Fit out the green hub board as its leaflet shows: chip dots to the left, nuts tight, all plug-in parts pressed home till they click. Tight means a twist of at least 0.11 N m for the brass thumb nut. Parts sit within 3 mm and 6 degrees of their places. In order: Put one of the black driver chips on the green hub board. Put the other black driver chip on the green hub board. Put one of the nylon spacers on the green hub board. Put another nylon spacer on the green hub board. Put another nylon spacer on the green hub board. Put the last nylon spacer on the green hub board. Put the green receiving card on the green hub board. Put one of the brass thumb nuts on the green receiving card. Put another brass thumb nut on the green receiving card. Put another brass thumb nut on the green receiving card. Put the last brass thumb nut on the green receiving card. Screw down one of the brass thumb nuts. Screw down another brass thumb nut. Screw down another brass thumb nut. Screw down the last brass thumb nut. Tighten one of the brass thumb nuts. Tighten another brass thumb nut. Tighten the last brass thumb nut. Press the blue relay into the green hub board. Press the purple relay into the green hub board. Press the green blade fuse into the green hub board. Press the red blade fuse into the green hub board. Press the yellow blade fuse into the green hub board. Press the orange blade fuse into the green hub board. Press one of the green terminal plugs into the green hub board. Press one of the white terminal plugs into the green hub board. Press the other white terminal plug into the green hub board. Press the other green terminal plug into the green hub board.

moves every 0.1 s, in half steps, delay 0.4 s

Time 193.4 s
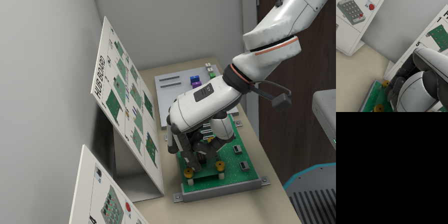C535 R492627374486599499402485490000t530563614i525562674m508562606r486557594l469555584e607524439

R498496557
R509496566
R515500571i500496499
R530500539i501494498
R534498499
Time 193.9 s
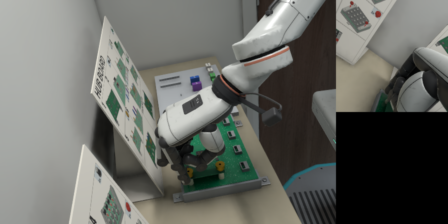C535 R487627372486599498402486489000t530563614i524569677m508562606r486557594l469555584e605525438

R523500468
R505498445
R494498437i500499500
R489498424i500501501
R476502460i499504502
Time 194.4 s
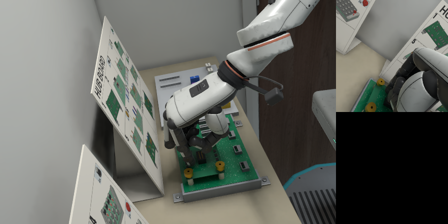C535 R492627380485599498402485490000t530563614i525568676m508562606r486557594l469555584e611524442

R469502503i500502501
R480496538
R498496557
R507496562
R510502562i500496499
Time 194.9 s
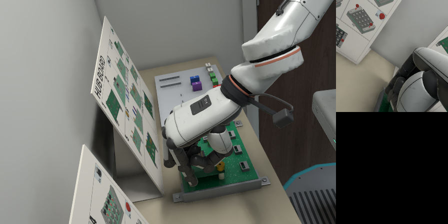C535 R488627368486599500402486490000t530563614i525566676m508562606r486557594l469555584e603526436

R510500536i501490497
R504498511i500497499
hold
Ri500501500
R503498502
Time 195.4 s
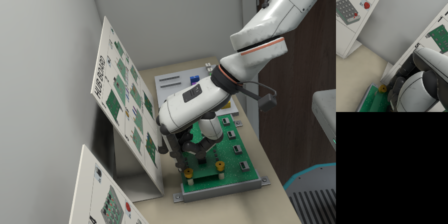C535 R488627381486599498402486490000t530563614i524570678m508562606r486557594l469555584e608524442

R520498503
R534498499
R524498473
R504498447
R493500435
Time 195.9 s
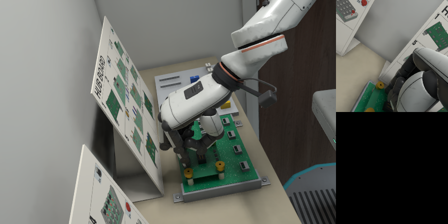C535 R488627381486599499402486490000t530563614i525566676m508562606r486557594l469555584e609524442

R486498438i499503501
R474500469i499507502
R471500505i499503501
R480496538i500502501
R497496559i500502501
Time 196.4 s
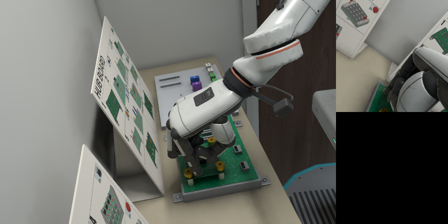C535 R491627370486599499402485490000t529562614i525564676m508562606r486557594l469555584e606525437

R507496567i500502501
R515502571
R528500538i500494498
R534498499i500498499
R523500468
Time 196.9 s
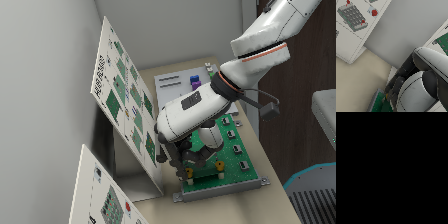C535 R487627375486599498402486489000t530563614i524575679m508562606r486557594l469555584e606525440

R505498445
R494498437i500499500
R486496438i500501501
R475500467
R471500505i500502501
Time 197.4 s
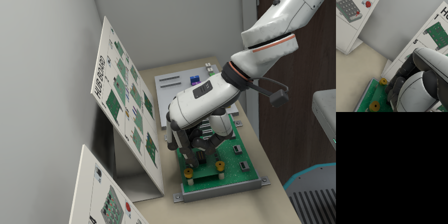C535 R492627378485599499402485490000t530563614i525565676m508562606r486557594l469555584e609524441

R482498539i499503501
R498498557
R507496562
R510502564
R510500536i501494498
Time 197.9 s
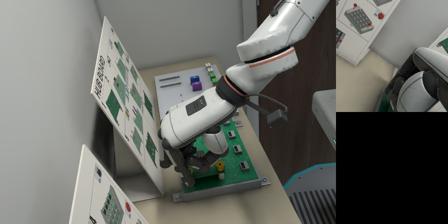C535 R487627370486599499402486490000t530563614i525566676m508562606r486557594l469555584e604525437

R504498511i500497499
Ri500499500
Ri500501500
R502496501
R510482503
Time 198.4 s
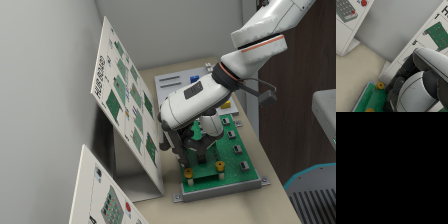C535 R488627381486599498402485490000t530563614i525567677m508562606r486557594l469555584e608524442

R523470503i500499500
R546470506
R567484510i500500501
R567502510i500501500
R555516508
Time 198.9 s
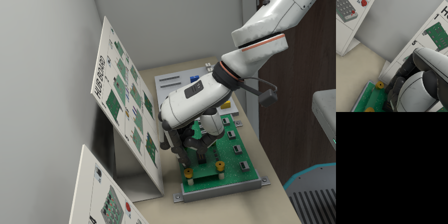C535 R489625381486599498402486490000t530563614i525567676m508562606r486557594l469555584e611524443

R532524505
R514524501
R503516500
hold
R500500503
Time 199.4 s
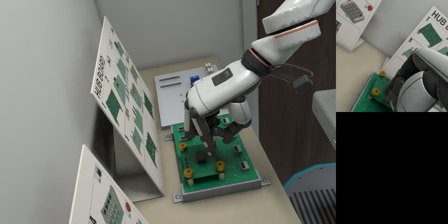C535 R504624383485599498402485490000t529562614i525565676m508562606r486557594l469555584e621523450

hold
R503500502
R517498504
R530498501
R520498475
R503498448
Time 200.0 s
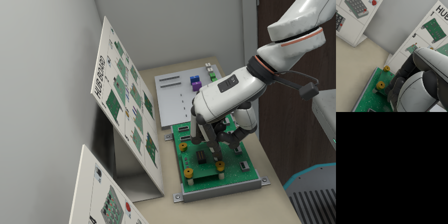C535 R505627383486599499402486490000t529562614i525565676m508562606r486557594l469555584e620523449

R493500435
R490498436i499507503
R478500464i499508503
R473500499i499503501
R483498535
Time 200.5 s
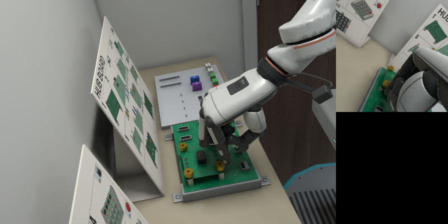C535 R509627376486599499402486490000t529561614i526561674m508562606r486557594l469555584e618523447

R498496560
R503496569
R511500570i501494498
R520500539i501494498
R526498503i500498499
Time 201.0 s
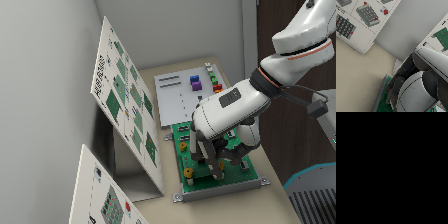C535 R504627373486599499402486489000t530563614i524571678m508562606r486557594l469555584e616523446

R518500468i500502501
R507500444
R498500435i500502501
R492498430i499505502
R478500464i499506502
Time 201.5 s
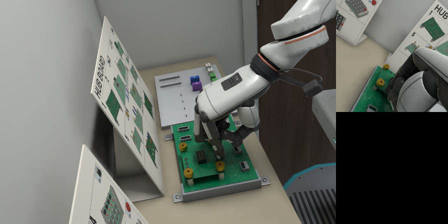C535 R508627382485599498402485490000t530563614i525565676m508562606r486557594l469555584e622523450

R473500502i499502501
R481498536
R497496559
R505496568
R511500570i501493498
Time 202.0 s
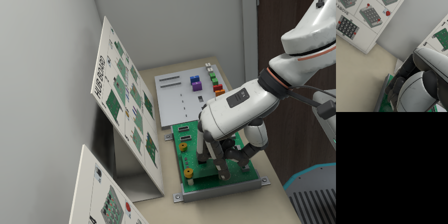C535 R505627370486599499402486490000t530563614i525566676m508562606r486557594l469555584e614523444

R520500539i501491497
R526498503i500498499
R519500467
R505500445
R498500435i500501501
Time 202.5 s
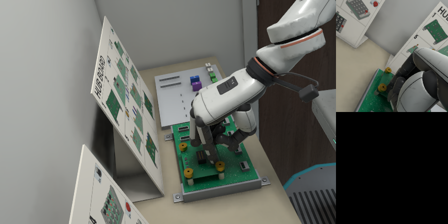C535 R505627384486599498402486490000t530563614i524569677m508562606r486557594l469555584e622523450

R493498433
R480500464i498509504
R474500500i500502501
R481498536
R495498560i500499500
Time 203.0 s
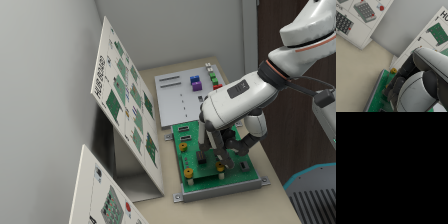C535 R508627372485599499402485490000t530563614i525564675m508562606r486557594l469555584e616523445

R505496568
R509500569i500494498
R521500537i501492498
R526498503
R518498468i500501500
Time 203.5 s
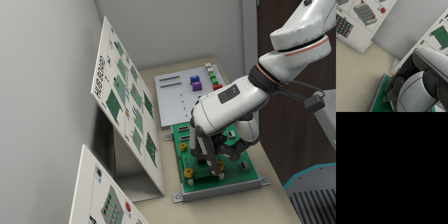C535 R504627377486599498402486489000t530563614i524576679m508562606r486557594l469555584e618523448

R505500445
R498502435
R493500428i498509504
R482500462
R473500502
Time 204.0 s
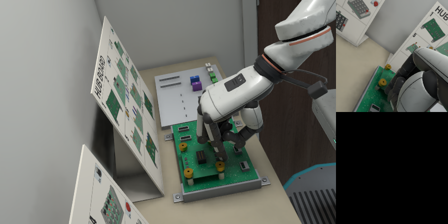C535 R508627380485599499402485490000t530563614i525564675m508562606r486557594l469555584e620523449

R481498536i500499500
R497498559
R506496569
R511500570
R523498539i501492498
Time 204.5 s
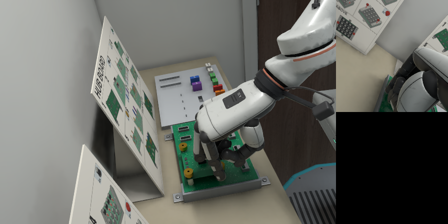C535 R504627371486599499402486490000t530563614i524569677m508562606r486557594l469555584e615523444

R526498503i500499500
R518500468i500501500
R505500445
R498500435
R493498425i500503501
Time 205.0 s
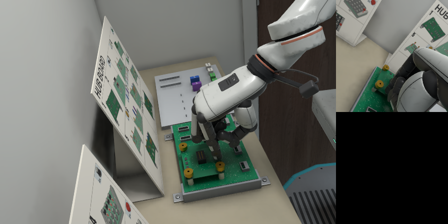C535 R507627384486599498402485490000t530563614i525567676m508562606r486557594l469555584e622523451

R478500460
R473502499i499503501
R481498536i499502501
R497496559
R505496568i500503501
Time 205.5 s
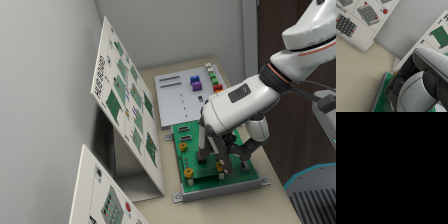C535 R507627370486599499402486490000t529562614i525564675m508562606r486557594l469555584e615523444

R508502576
R522500543i501495499
R526498503i500498499
R519498467
R505500445
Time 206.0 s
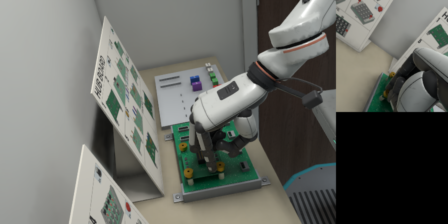C535 R504627381486599499402486490000t530563614i524572678m508562606r486557594l469555584e620523449

R498500435
R491498431i499508503
R479500463i499508503
R474500500i499503501
R483496537
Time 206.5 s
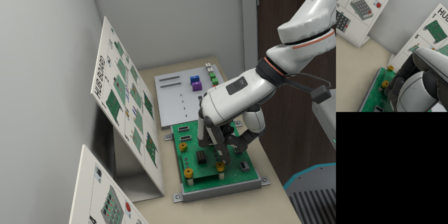C535 R509627377486599499402486490000t529561614i526561674m508562606r486557594l469555584e618523447

R495496560
R503498564
R507502562i501495499
R508500535i501494498
Ri501497499
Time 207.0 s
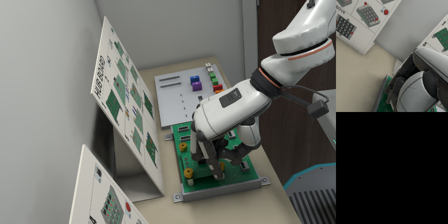C535 R504627373486599498402486489000t530563614i524571678m508562606r486557594l469555584e616523446

hold
R500498503500500500500i500502501
R500498503
hold
R504498501
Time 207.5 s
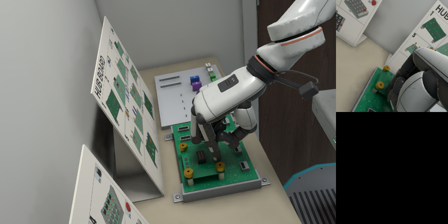C535 R505627383486599498402486490000t530563614i525566676m508562606r486557594l469555584e620523449

R519498502
R531498499
R523498475
R507498447
R493500435
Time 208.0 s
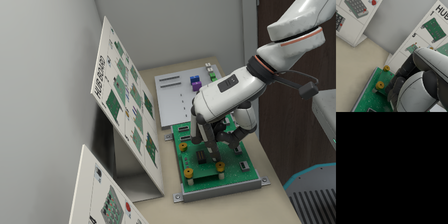C535 R505627383486599498402486490000t530563614i525568677m508562606r486557594l469555584e622523450

R484498436i499505502
R474500469i498507502
R469500503i499501500
R480498538
R497498559
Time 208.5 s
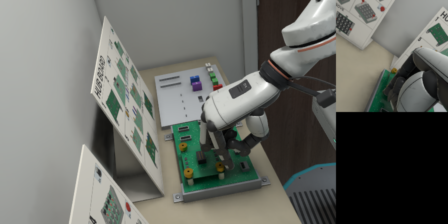C535 R508627372485599499402485490000t530563614i525566676m508562606r486557594l469555584e616523446

R507498567
R516500569i500497499
R530498537i501496499
R534498499
R523500465
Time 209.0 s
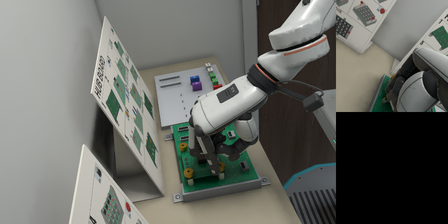C535 R503627377486599498402485489000t530563614i523574678m508562606r486557594l469555584e618523448

R505500445
R493500438
R484498436
R472500468i499507502
R469500503i499501500
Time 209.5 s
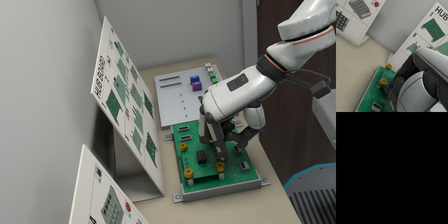C535 R509627380485599498402485490000t530563614i525565676m508562606r486557594l469555584e620523450

R482498539
R498496560
R507496567
R515502568i501497499
R530500537i501495499
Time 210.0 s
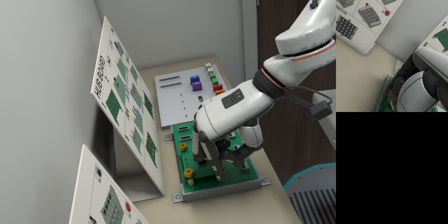C535 R504627371486599499402486490000t530563614i525566676m508562606r486557594l469555584e615523445

R536498500
R525498466
R505500445
R492500437
R485500429i500502501
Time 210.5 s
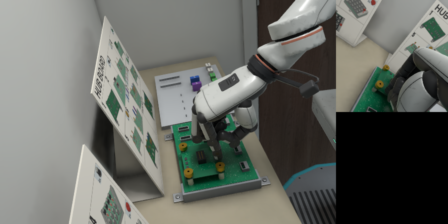C535 R507627384485599498402485490000t530563614i525567677m508562606r486557594l469555584e623523451

R474500456i499505502
R469502501i499502501
R480496538
R497498559
R507496562
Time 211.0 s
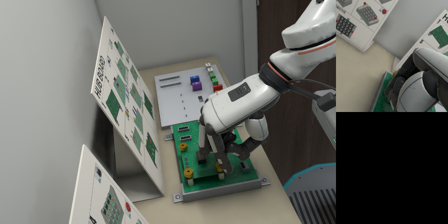C535 R507627370486599499402486490000t530563614i525567676m508562606r486557594l469555584e615523444

R510502564
R510500539i501493498
Ri500498499
Ri500501500
hold
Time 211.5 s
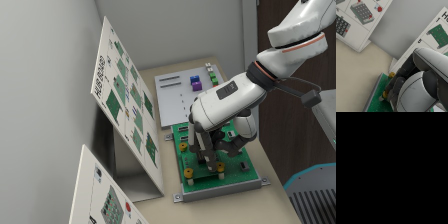C535 R504627380486599498402486490000t530563614i524572678m508562606r486557594l469555584e620523449

R502498501
R502490501
R500480503
R500476503
R500480503
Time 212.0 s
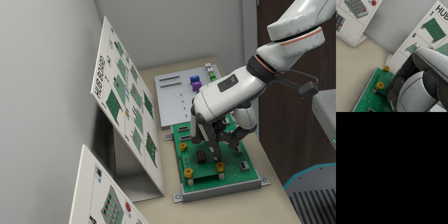C535 R505627383486599498402486490000t530563614i525565676m508562606r486557594l469555584e621523449

R502488501
hold
hold
hold
Rt500501503i499507502m500500501
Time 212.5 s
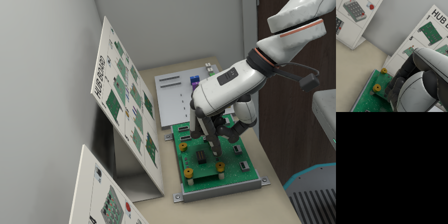C535 R505622383486599498402485490000t529562614i525565676m508562606r486557594l469555584e622523451

Rt499498524i498524506m500501516
Rt496475554i500553507m498516545
Rt491436559i505569502m499558566
Rt494430538i506555498m500576555l501501500
Rt497449510i508528496m502563526
Rt500476497i506515496m502533503
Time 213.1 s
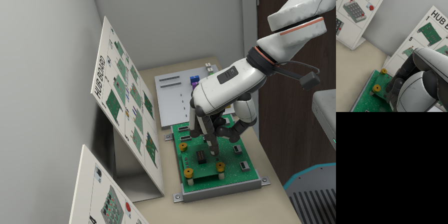C535 R505622383486599498402486490000t528560639i523587682m508563625r486557594l469555584e622523451

Rm501517499
hold
hold
R500498500501494498500t500505501i500497500m500493500
R500498497502488497500t500511501i500491500m500488500
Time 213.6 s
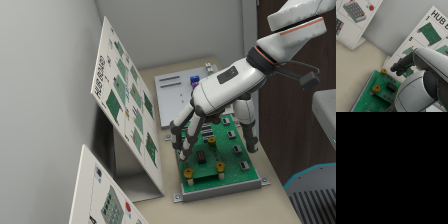C535 R505622383486599498402486490136t522486676i533645678m509644678r486557594l470556584e622523451

R501498493501480496500t499515501i500491500m500489500
R502498491502474494500t499513500m500489500
R499498492502472494500t499511500i500494499m500488500
R499498489501470493500t500512500i500490500m500488500
R500496490501468493500t500513500i500490500m500488500
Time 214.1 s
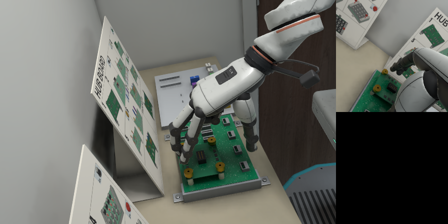C535 R505622382488599498403488481120t522496677i533636679m509638678r486557594l470556584e622523450

R500496490502468494500t500511500i500490500m500488500
R500496490502470494500t500510500i500490500m500488500
R500498490501472493500t500509500i500490500m500488500
R499498492501476493500t500509500i500489500m500488500
R501498493499482494500t500509500i500489500m500488500
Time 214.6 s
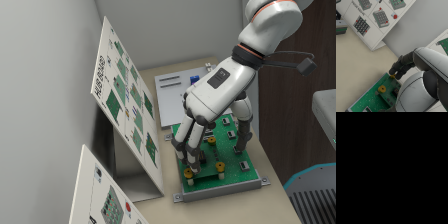C535 R505622379495600499412495454087t521514677i533624678m509620678r486557594l470556584e619523449

R502498494498486496500t500509500i500488500m500488500
R501496498500490497500t500509500i500487500m500488500
R500498500t500509500i500487500m500487500
Rt500510500i500486500m500494500
Rt500510500i500493500m500495500
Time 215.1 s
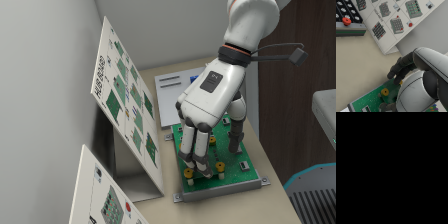C535 R505622376500600500423500436055t521528677i533607678m509601678r486557594l470556584e615523446

Rt500501500i500498500
Rt501502499i500497499m500496499r500500498l501500498
Rt500503500i500498500m500499500r500499500l501500500
Rt500504499i500497499m500499499r500500499
Rt500503500r500501497l500500498
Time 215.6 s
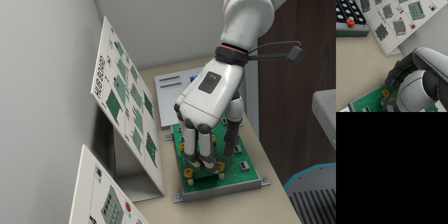C535 R505622376501600500424501435028t521541677i533591679m509589678r486557594l470556584e614523446

Rm500501500r500500501l500500501
Rt500502500i500499500m500499500r499500500l500500499
Rr500500498l500500498
Ri500499500r500500496
Rt500499500i500501500m500502500r500500502l501500502
Rr500500503l501500503
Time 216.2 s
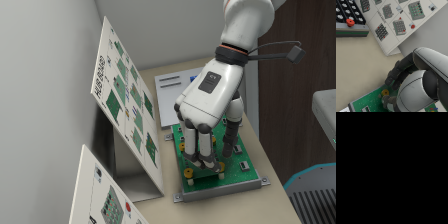C535 R505622376501600500424501435023t521544676i533588677m509588678r486557593l470556584e614523446

Rr500500503
Rr500500501l500500501
hold
hold
hold
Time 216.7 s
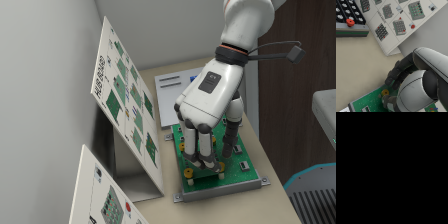C535 R505622376501600500424501435023t521544676i533588678m509589677r486557594l470555585e614523446

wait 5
R502506501
R503516502
R502518504
R500514503
hold
R502502501
hold
hold
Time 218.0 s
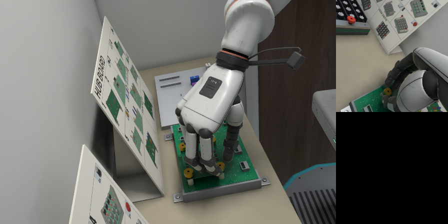C535 R505625376501600500424501435023t521544676i533588678m509589677r486557594l470555585e613523445

R500500503m500499500
R500502503t500504500i500497500m500496500
hold
R502500501i500496500m500496500
Rt500503500i500496500m500496500
Rt500503500m500496500
